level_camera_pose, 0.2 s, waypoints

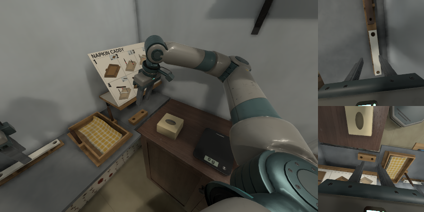R -82 331 468, -27 94 19, -58 0 -82, 50. L -557 444 240, -9 99 6, -81 -11 58, 60. Base. Camera 529, 0 62 79, 100 0 0
R480583367473594519442500418050 L361611310491599506419489558060 B500500500

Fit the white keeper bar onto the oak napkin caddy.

R480583367473595519442500419050 L360612312491599507419489558060
